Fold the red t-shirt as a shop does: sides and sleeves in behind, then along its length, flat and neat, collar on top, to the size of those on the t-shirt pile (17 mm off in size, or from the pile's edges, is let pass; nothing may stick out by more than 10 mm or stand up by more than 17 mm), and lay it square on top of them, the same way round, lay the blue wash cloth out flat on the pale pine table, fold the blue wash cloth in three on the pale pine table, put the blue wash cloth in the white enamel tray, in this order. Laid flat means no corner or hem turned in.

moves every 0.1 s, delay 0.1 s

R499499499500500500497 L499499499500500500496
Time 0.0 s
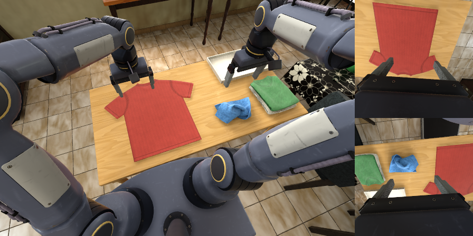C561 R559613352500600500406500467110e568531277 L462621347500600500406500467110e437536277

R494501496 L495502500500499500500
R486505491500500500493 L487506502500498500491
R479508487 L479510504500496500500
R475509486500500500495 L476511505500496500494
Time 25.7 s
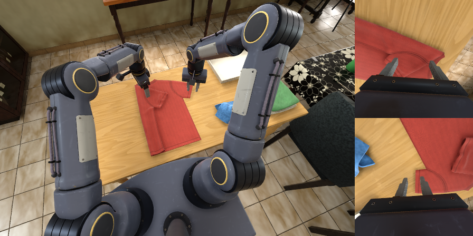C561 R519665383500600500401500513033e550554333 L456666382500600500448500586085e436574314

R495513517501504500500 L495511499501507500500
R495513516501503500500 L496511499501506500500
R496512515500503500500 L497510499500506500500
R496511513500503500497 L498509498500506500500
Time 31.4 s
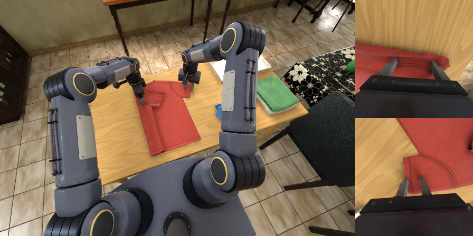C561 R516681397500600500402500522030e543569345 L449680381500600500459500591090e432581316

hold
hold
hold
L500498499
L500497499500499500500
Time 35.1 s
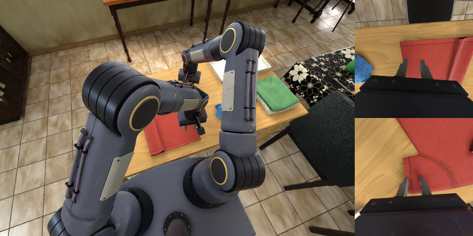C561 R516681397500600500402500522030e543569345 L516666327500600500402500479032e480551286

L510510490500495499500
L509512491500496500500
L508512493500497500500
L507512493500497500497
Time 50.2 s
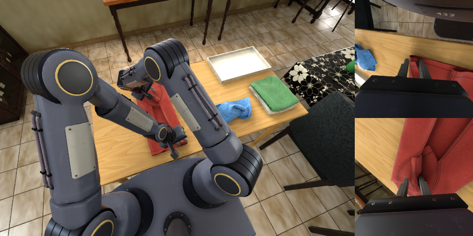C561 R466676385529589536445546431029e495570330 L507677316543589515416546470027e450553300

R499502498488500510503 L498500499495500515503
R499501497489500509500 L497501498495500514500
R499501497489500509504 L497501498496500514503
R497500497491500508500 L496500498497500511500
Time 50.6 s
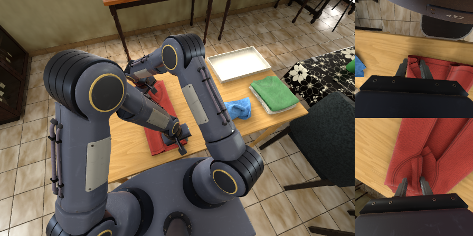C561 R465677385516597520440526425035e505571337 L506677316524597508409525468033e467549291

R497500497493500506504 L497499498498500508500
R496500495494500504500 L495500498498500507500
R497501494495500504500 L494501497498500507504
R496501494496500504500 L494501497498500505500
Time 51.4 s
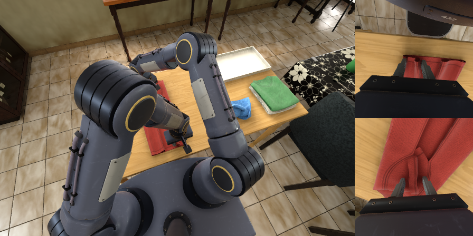C561 R463678381503600504438505422047e513573342 L502678314504600502406504467040e479549285

R493500490 L492500497500500502500
R493499489499500501500 L492500497
R492499489499500501503 L492500496499500501500
R492499490499500501500 L491500496499500501500
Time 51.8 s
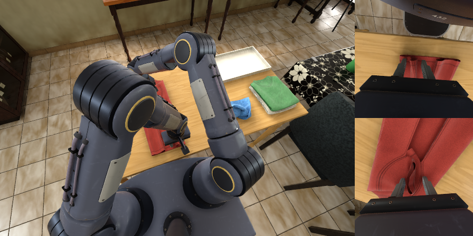C561 R460678377501600502438503422047e512572341 L499678313502600501406502467040e478549285

R492499489498500501500 L491499496
R492497490499501501500 L492498496500500501500
R492496491499502500500 L492496496500500501500e494497499
R491491491500503500500 L492490496e490493496
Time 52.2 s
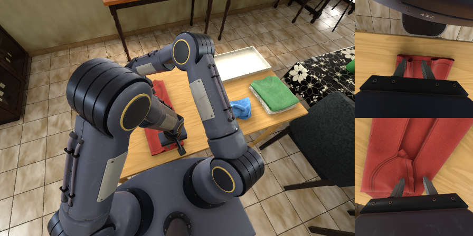C561 R457678374500600500437500422050e511572341 L496678312501600500406501467040e477548285

R492486492500505500500 L491485496e487489492
R497483494500505500500 L492485497e489490492
R502483497500505500500 L493488498e490492494
R506481498500506500500 L493489499e490493495
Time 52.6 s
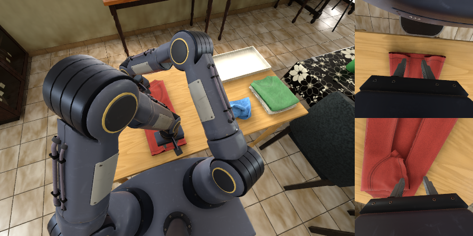C561 R454673371500600500433500426050e510569338 L492673311500600500406500467040e473544282

R510479498500507500500 L491489499e489493494
R514477497500507500500 L490487498e488492493
R517477496500508500500 L489487498e487492493
R520479496500508500500 L488487498
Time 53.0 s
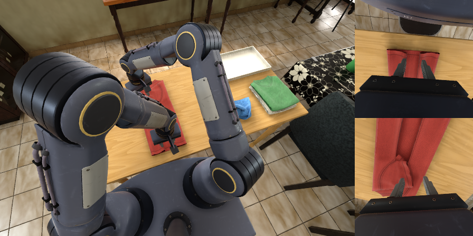C561 R457664370500600500426500433050e514563336 L489668311500600500406500467040e468541279

R523482496500509500500 L487488497
R527484495500509500500 L487489497
R530485494500509500500 L486490497
R535487493500508500500 L486491497
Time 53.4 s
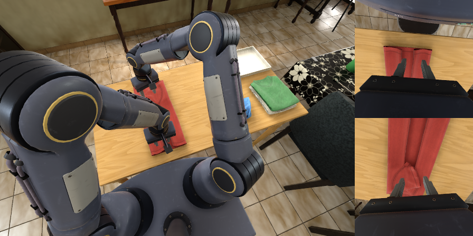C561 R467657369500600500418500442050e521555332 L484663310500600500406500467040e462537276

R538489493500508500500 L487493496
R539491493500508500500 L488494496
R538493493500507499500 L488494496
R535496493499506499500e524491492 L489495496
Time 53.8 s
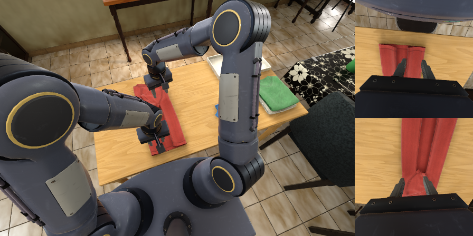C561 R482652366499600501412500453050e532547327 L478660309500600500406500467040e457535273

R530497494499505500500 L491496497
R518498496 L495498498
hold
hold
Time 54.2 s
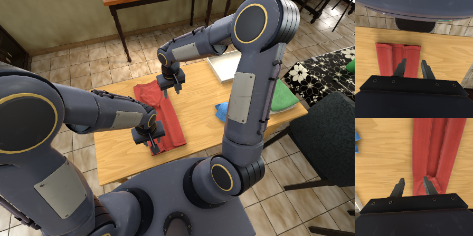C561 R494651364499600500409499459050e541544324 L474659308500600500406500467040e454534271

hold
R502500494501497499500 L499500499500503500500
R504501490501493500500 L498500498500507500500
R506501487500491500500 L497500498500510500500
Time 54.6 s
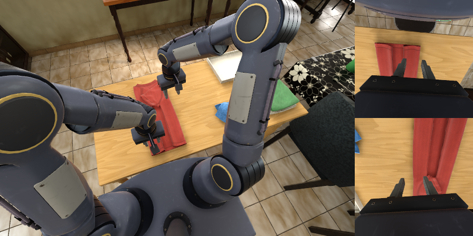C561 R494651364500600500410500457050e541544323 L474659308500600500405500468040e454534271

R506502486500490500500 L497500498500511500500
R507503484500489500500 L497500498500511500500
R507503483500488500497 L497500498500512500500
R507503483500487500500 L497501498501514500500
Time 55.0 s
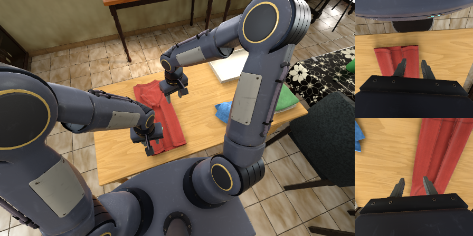C561 R497653358500600500417500445050e544542321 L473659308500600500402500483040e452534272

R507504482500487500500 L497501498501515500500
R507505482500486500500 L497502498500515500500
R508505481500485500500 L498502498500516500500
R507505482500485500500 L498503497500516500500
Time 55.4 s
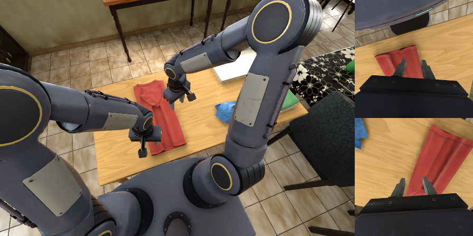C561 R500655351500600500429500430047e546541319 L472660307500600500400500503040e449534273

R507506481500484499500 L498503497500517500500
R507507482500483499500 L497504498500517501500
R507508481500483500500 L498504499500518501500
R507508482500483500500 L499505498500518500500
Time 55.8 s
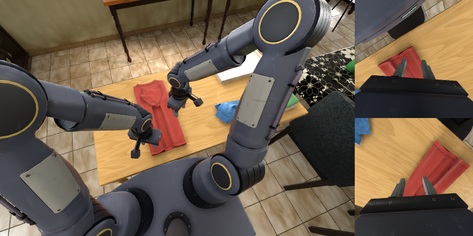C561 R503657344500600500446501416047e548540318 L471661307500600500404500527040e447535275

R507508482500483500497 L499505498500518499500
R506508482500482500500 L498505499500519500500
R506509483500482500500 L499505499500519500500
R506509484500482500500 L500506499500519500500
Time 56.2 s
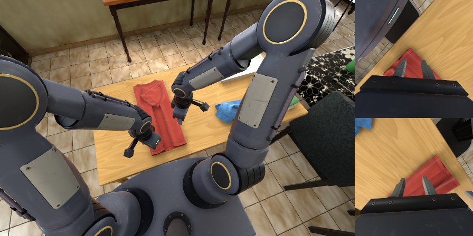C561 R506661337500600500469500405047e550540317 L470664306500600500414500552040e445536278

R505509485500483500500 L500507498500519500500
R505510485500483500500 L499507499501519500500
R504510486500483500500 L499507499501518500500
R504510487500482500500 L500507499500518500500
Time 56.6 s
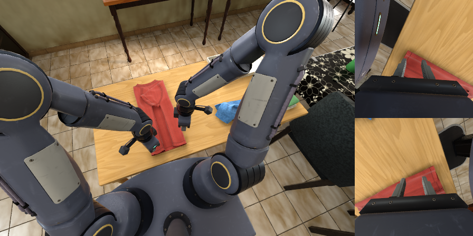C561 R508665331500600500494500400044e550541318 L470667306500600500432500573040e444538281

R504510488500483499500 L500507499500518500500
R502510488500486499500 L501507499500515500500
R499510488500489500500 L501509499500511500500
R494512486500492500500 L503511500500508500500
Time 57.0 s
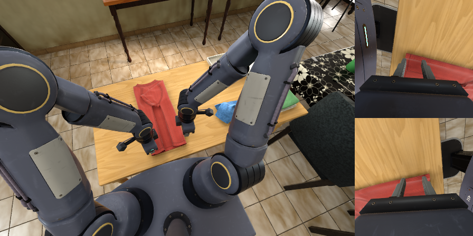C561 R510669326500600500518500402044e547542321 L470670306500600500452500588040e444541285

R491513486500494500500 L504512501500507500500
R489512487500494500500 L505512502500506500500
R490511488500494500500 L505512501500505500500
R493509492500496500500 L504510500501504500500
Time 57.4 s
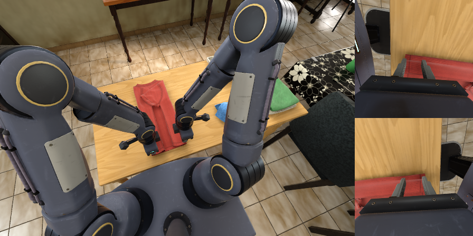C561 R506675321500600500529500404044e536545325 L472675307500600500462500593040e448545291

R496508495500497500500e489507506 L502508500501504500500
R498507498500498500497e493506506 L501507499
R499506499500499500508e494505505 L500506499
R500504500 L500504499
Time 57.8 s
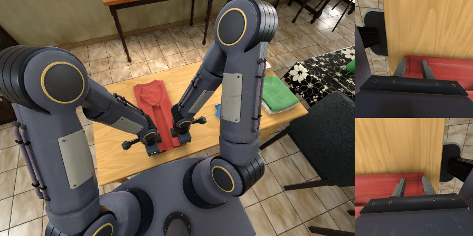C561 R505678319500600500533500406044e533547327 L473679307500600500467500594040e450546293

R500503499 L500504499
R500503499 L500503499
R500503499 L500503499
hold
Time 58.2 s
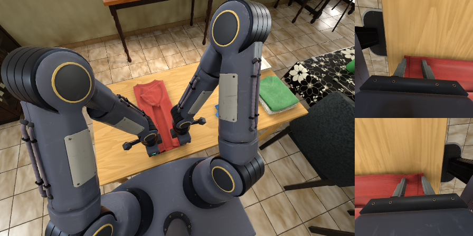C561 R505680319500600500533500406041e531548328 L473680307500600500467500594040e452547294

hold
hold
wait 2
R500501500500500500494 L499501501500500500496
R499501502500500500490 L499501502500500500490
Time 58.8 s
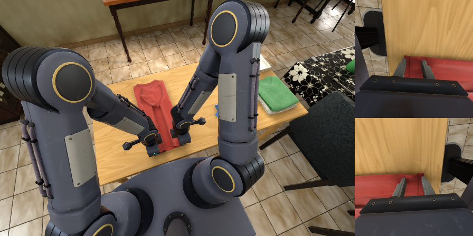C561 R505680319500600500533500406042e530548328 L473680307500600500467500594040e452547294

L498502503500500500490
R499500503500500500490 L498502502500500500490
R499500503 L499501502
R499501503501500500490 L499501502500500500490
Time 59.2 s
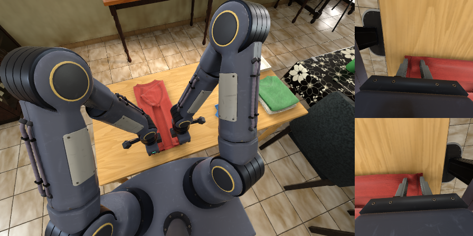C561 R504680320500600500534500406032e531549329 L473680309500600500467500594030e450548295

R499501503 L498501503
R499500503500500500490 L498501503500500500490
R499500504500501500490 L498501503501500500490
R499501503500500500490 L499501502501500500490
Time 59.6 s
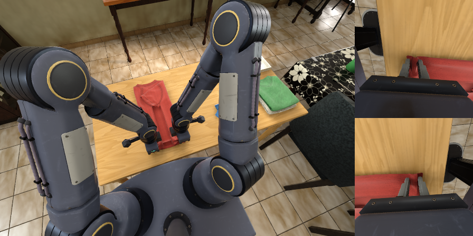C561 R504680321500600500534500406018e532549329 L472680310500600500467500594021e449548295

R499501502 L499501502
R499501502500500500497 L499502502
hold
L499501501
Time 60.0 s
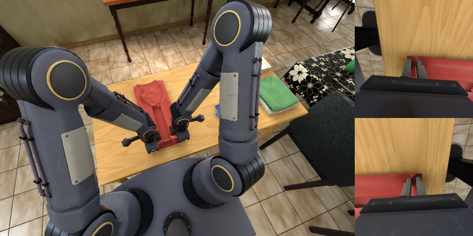C561 R503680323500600500534500406012e532549329 L472680311500600500467500594013e449548295

hold
R500501500500500500494 L499502500500499500493
R500501500500500500494 L500502500500499500493
R500501500 L500501500500500500493
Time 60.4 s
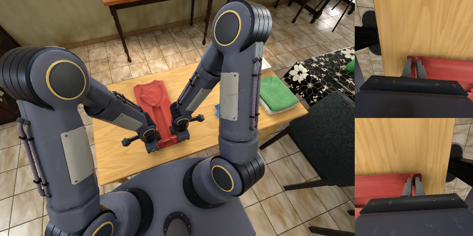C561 R503680323500600500534500406008e532549329 L472680311500600500466500594013e448549295

hold
hold
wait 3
R500494501 L499495500
R499487502 L499488501
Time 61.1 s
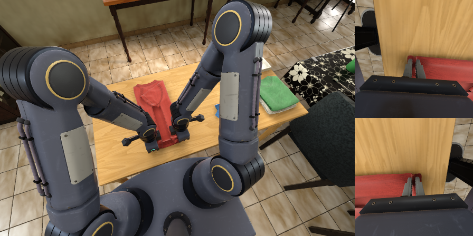C561 R503680323500600500534500406008e534549329 L472680311500600500467500594008e448548295

R499483502 L499483502
R499482503 L498482503
R498481505 L498481505
R497482507 L497481507
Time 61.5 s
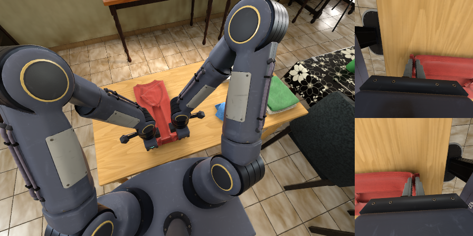C561 R503673324500600500534500406008e541545325 L471673312500600500467500594008e442545290

R496481510 L497480510
R496481512 L496481512
R495480514 L495480514
R495481515 L494481515
